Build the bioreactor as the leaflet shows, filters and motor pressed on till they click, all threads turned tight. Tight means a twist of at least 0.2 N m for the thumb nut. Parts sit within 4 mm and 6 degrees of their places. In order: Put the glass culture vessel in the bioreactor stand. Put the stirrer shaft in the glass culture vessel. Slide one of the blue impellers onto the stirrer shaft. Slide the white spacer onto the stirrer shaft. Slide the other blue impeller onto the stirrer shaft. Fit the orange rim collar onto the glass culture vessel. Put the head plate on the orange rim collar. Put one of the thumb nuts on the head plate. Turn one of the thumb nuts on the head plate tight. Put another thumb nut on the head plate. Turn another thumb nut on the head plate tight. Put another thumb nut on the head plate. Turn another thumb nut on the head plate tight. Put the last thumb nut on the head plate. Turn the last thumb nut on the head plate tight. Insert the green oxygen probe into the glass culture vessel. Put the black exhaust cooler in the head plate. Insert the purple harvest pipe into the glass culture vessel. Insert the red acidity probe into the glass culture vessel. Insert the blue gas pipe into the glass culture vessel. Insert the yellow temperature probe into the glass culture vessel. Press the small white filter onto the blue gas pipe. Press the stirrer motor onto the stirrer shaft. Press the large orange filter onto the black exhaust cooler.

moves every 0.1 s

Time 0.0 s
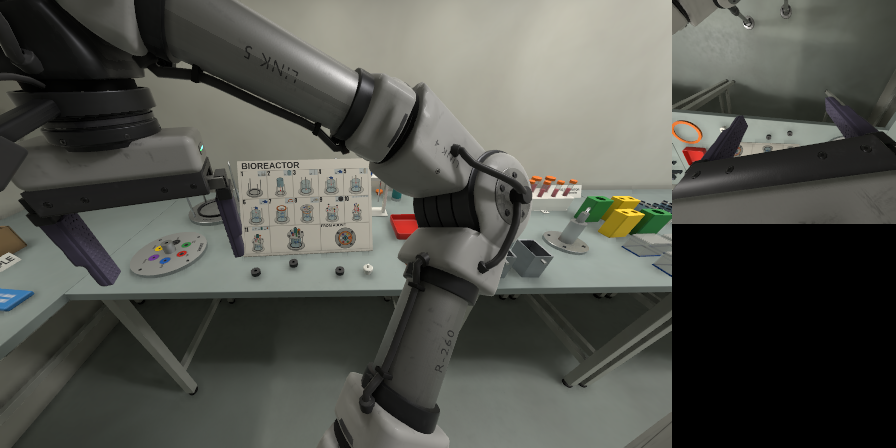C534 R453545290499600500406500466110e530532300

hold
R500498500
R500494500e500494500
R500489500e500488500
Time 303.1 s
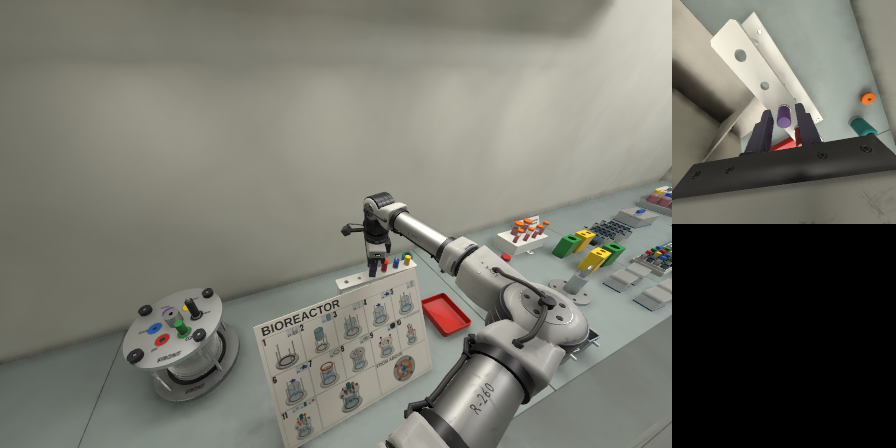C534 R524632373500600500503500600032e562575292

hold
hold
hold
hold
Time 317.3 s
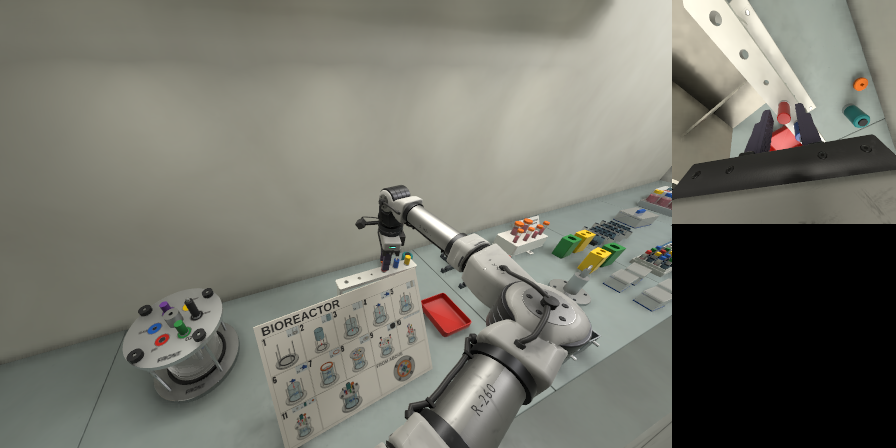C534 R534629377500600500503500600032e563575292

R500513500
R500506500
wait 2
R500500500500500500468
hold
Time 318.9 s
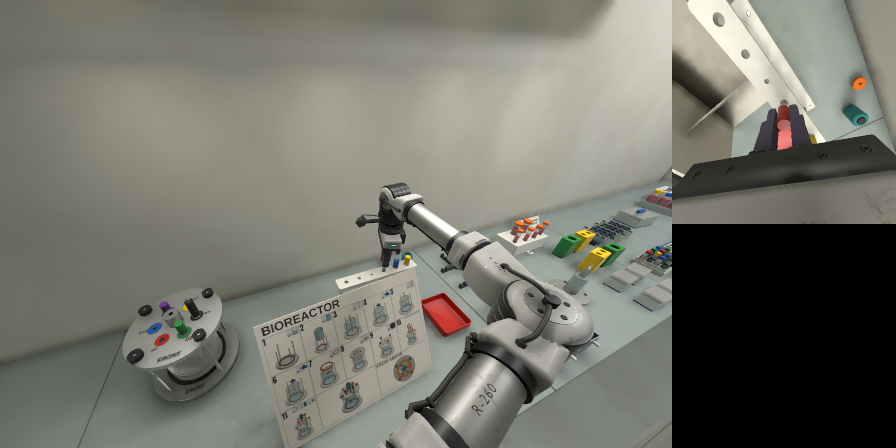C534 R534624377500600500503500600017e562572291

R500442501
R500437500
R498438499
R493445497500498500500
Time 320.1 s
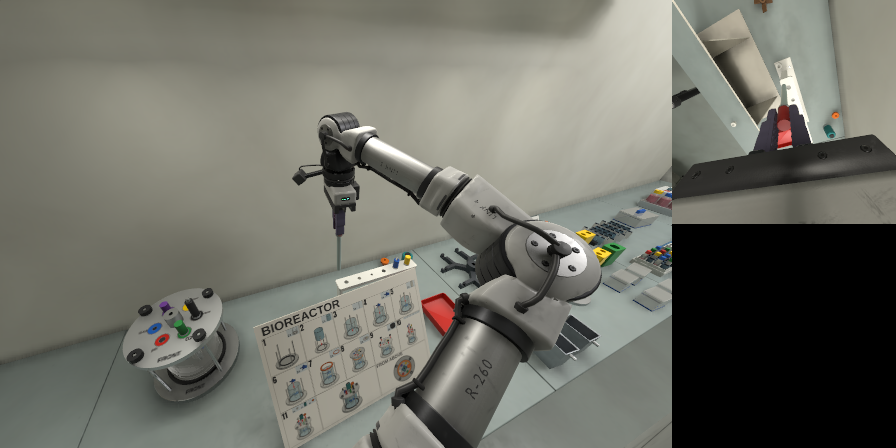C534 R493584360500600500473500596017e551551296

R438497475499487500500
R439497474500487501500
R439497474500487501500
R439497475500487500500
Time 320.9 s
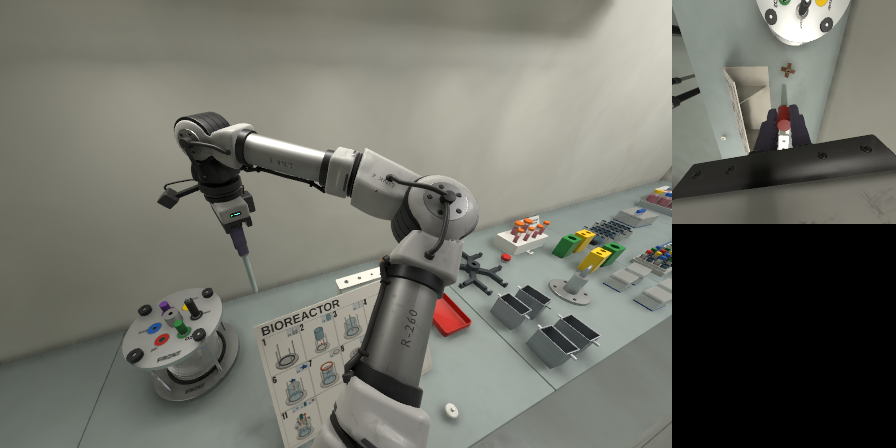C534 R441581338500600500438500579017e524543312

R439497475500487500500e448507524
R439498475500488501500
R440497475500488501500
R441498474500487500500
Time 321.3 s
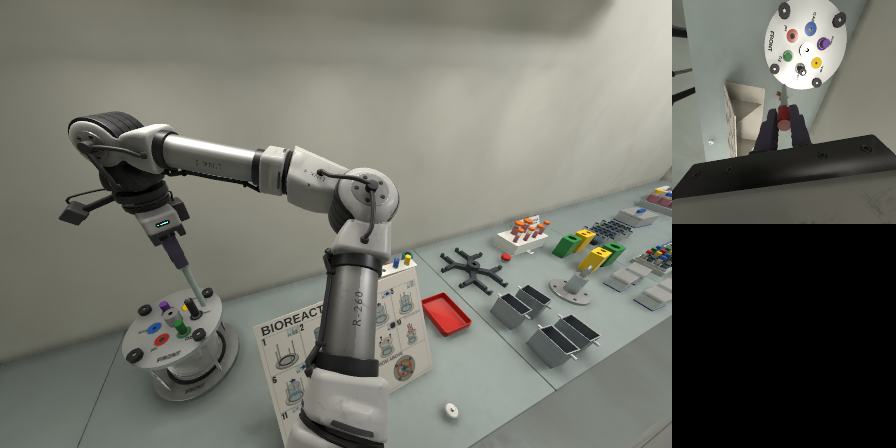C534 R414579327500600500425500566017e501544320

R446504477500488500500
R453512481500490501500
R469523487500493501500
R483531492500496501500
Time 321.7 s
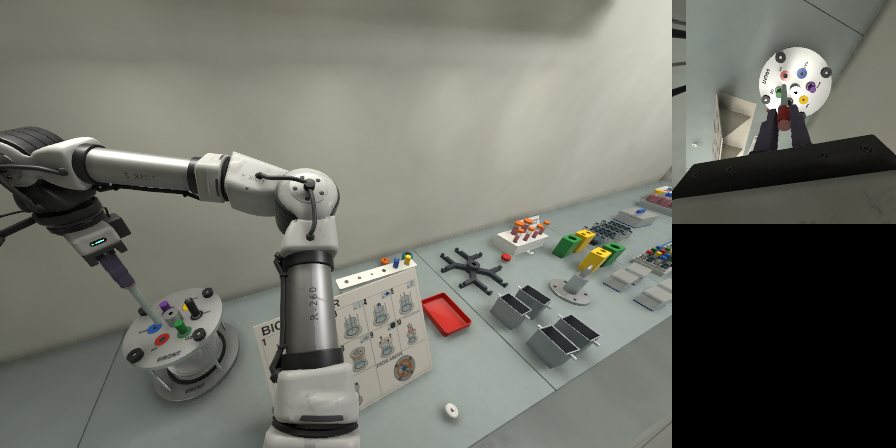C534 R395584319500600500416500554017e482546322

R494528497
R499519500
R501510500
R501504500
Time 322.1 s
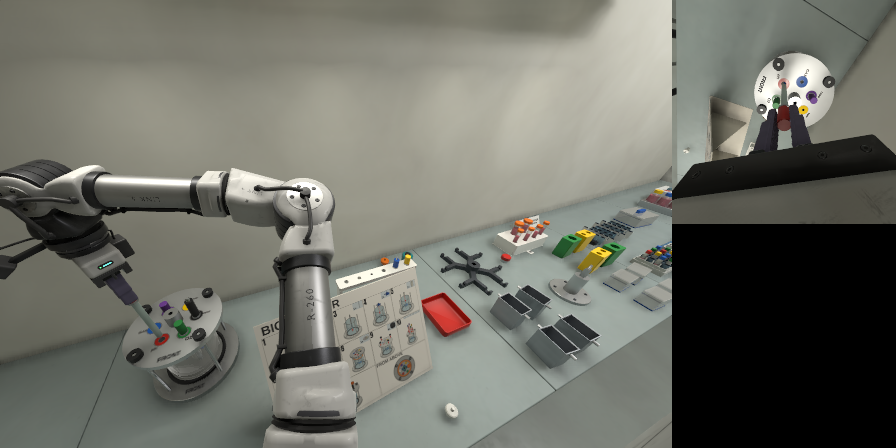C534 R393593318500600500415500553017e482550323

R500501500
hold
R500500500
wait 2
R500502500499500500500
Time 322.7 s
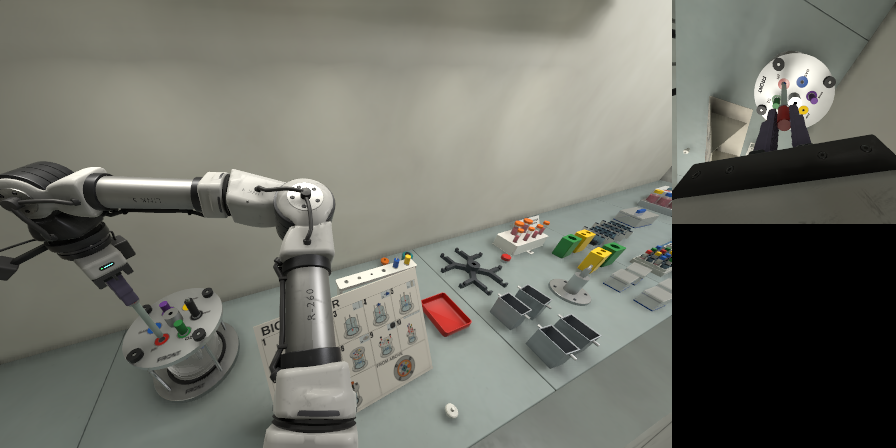C534 R393594318500600500415500553017e482550323

R499505500498500500500
R499508500
R500510500
R501512500
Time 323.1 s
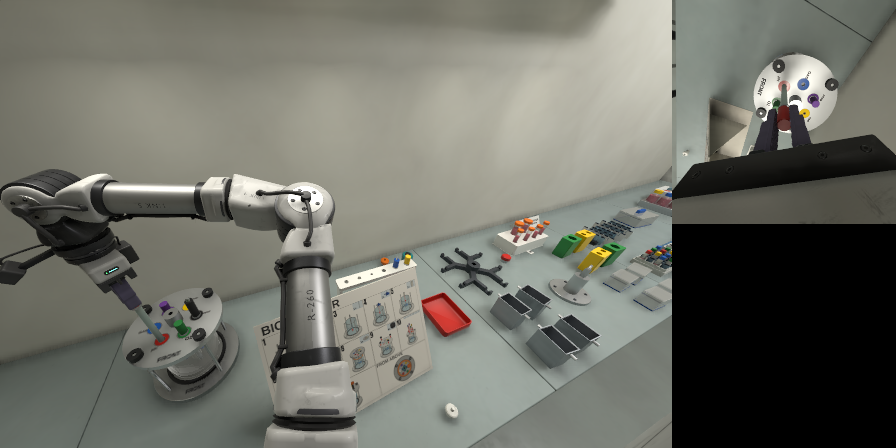C534 R393598318500600498415501553017e482552324

R500516500
R500525500
R500535500
R500542499
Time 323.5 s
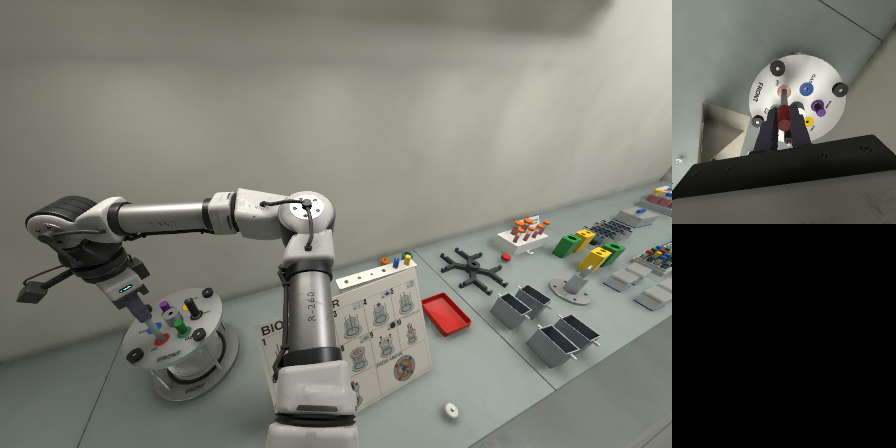C534 R393610318500600498415501553017e482557326

R500543499
R500538499
R500531500
R500521500
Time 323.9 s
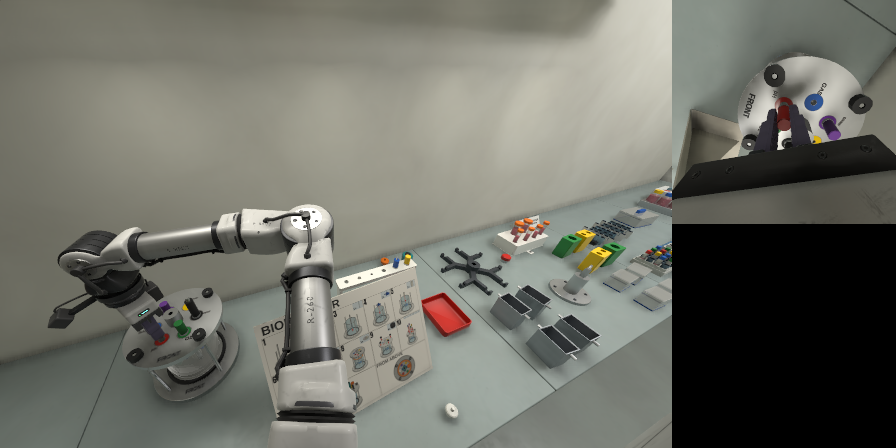C534 R393626318500600498415501553017e482564328

R500512500
R501505500
hold
R500501500
hold
R500501500500500500511
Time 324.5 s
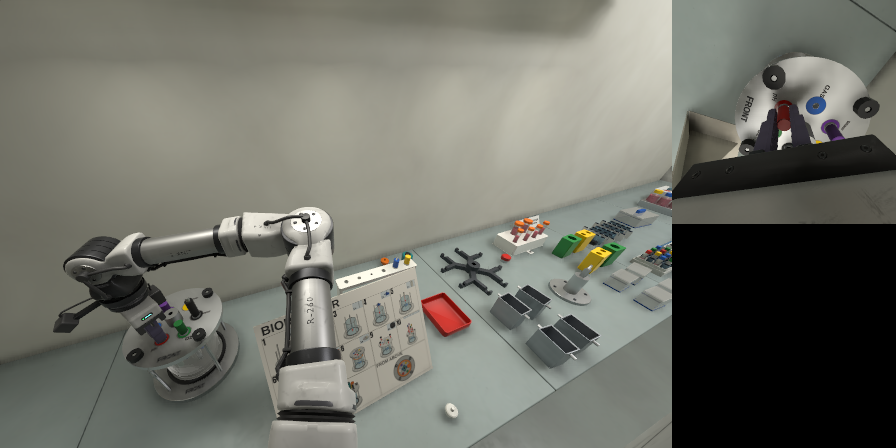C534 R393627318500600499415500553017e482566329

hold
hold
hold
hold
hold
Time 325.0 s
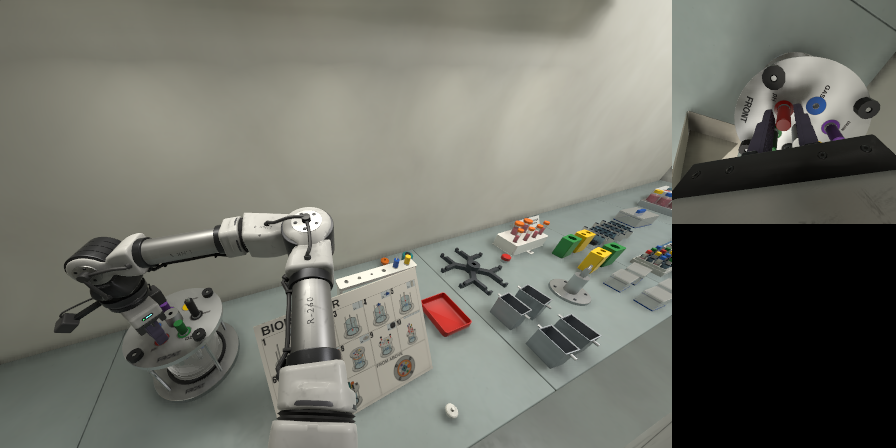C534 R393628318500600498415501553028e482566329

hold
hold
hold
R500493500
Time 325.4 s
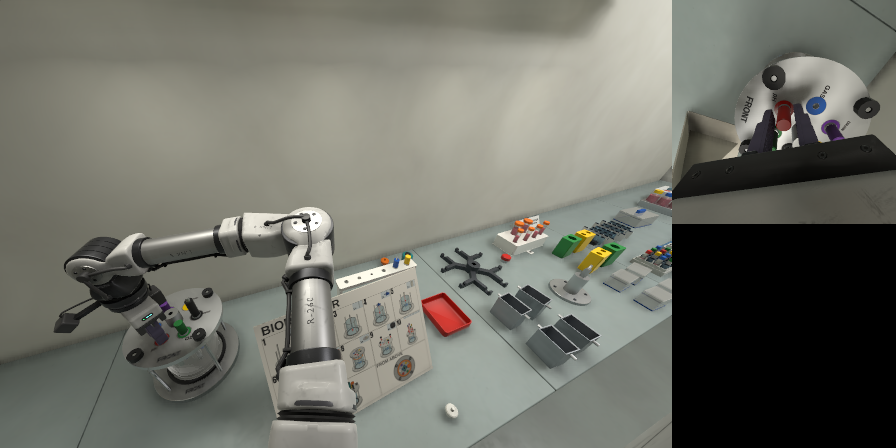C534 R393627318500600498415501553028e482566329

R501484500500500500505
R506472503500501500500
R513464507500502500500
R526465512500505500500
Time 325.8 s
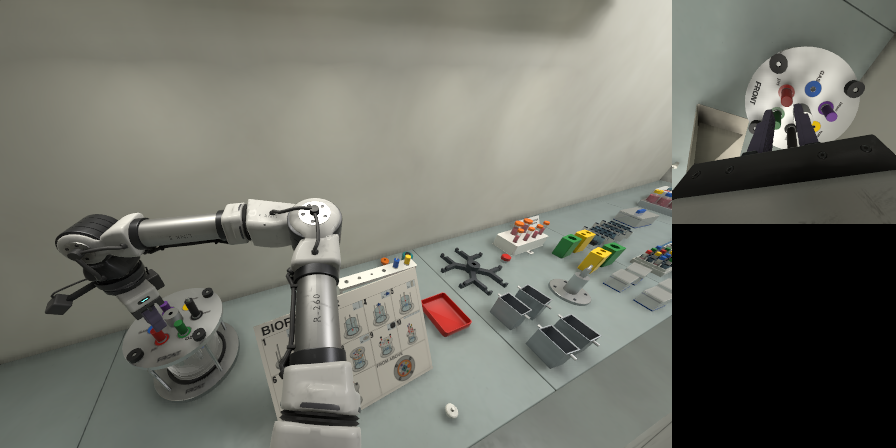C534 R397615320499600498416500555032e485561327

R537473516500508500500
R547483520500510500500
R552491522500510500500
R556495523500511499500
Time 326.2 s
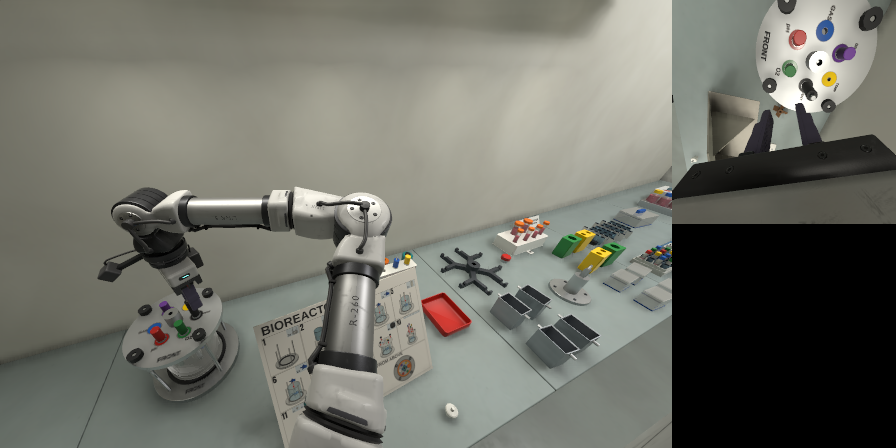C534 R417608328499600499425500566033e505557325

R558496524500511499500
R559497525500512500500
R559497526500512500500
R559497526500512499500
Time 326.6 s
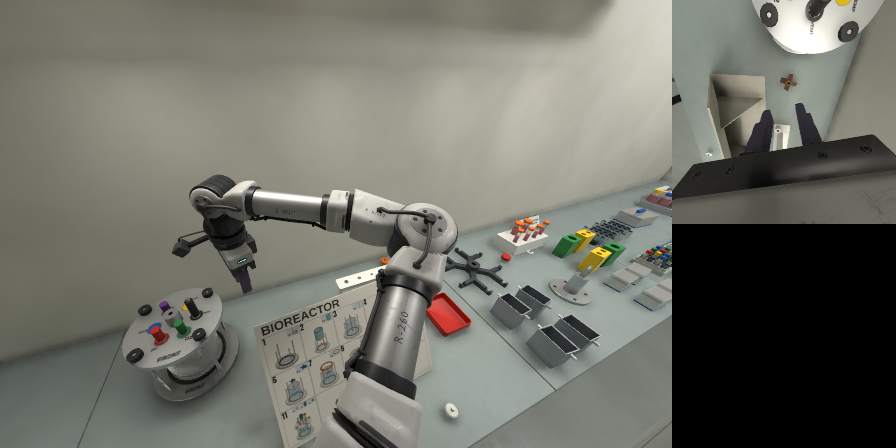C534 R443607339499600499438500579033e528557317

R559496525500512499500
R559496525500512499500
R559497525500512499500
R559497525500512500500
